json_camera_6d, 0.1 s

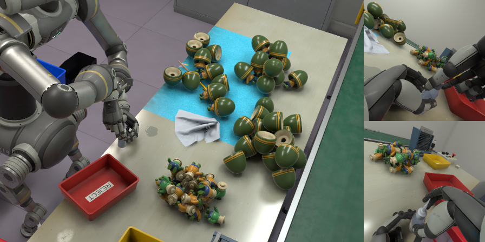R -203 33 1623, 20 71 68, 8 68 -73, 46, tips 12 15 105, 19 78 104, 5 68 105, -9 34 54, -18 33 49. L -204 55 1647, -28 80 -54, -96 -25 13, 21, tips 15 -22 105, 21 -56 106, 4 -55 106, -9 -36 47, -18 -35 43. Camera 1959, 11 -73 -67
{"right": {"position": [-0.203, 0.033, 1.623], "rotation": [0.976, -0.200, -0.085, 0.075, 0.680, -0.729], "gripper": 0.046, "thumb": [0.012, 0.015, 0.105], "index": [0.019, 0.078, 0.104], "middle": [0.005, 0.068, 0.105], "ring": [-0.009, 0.034, 0.054], "little": [-0.018, 0.033, 0.049]}, "left": {"position": [-0.204, 0.055, 1.647], "rotation": [0.030, -0.551, -0.834, -0.959, -0.250, 0.131], "gripper": 0.021, "thumb": [0.015, -0.022, 0.105], "index": [0.021, -0.056, 0.106], "middle": [0.004, -0.055, 0.106], "ring": [-0.009, -0.036, 0.047], "little": [-0.018, -0.035, 0.043]}}

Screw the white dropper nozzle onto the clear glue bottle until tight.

{"right": {"position": [-0.202, 0.030, 1.620], "rotation": [0.976, -0.200, -0.086, 0.076, 0.681, -0.729], "gripper": 0.033, "thumb": [0.013, 0.018, 0.105], "index": [0.019, 0.063, 0.105], "middle": [0.005, 0.064, 0.105], "ring": [-0.009, 0.034, 0.056], "little": [-0.018, 0.033, 0.049]}, "left": {"position": [-0.203, 0.058, 1.651], "rotation": [0.034, -0.543, -0.839, -0.960, -0.252, 0.124], "gripper": 0.007, "thumb": [0.015, -0.053, 0.092], "index": [0.018, -0.041, 0.101], "middle": [0.004, -0.039, 0.099], "ring": [-0.009, -0.036, 0.046], "little": [-0.018, -0.035, 0.043]}}
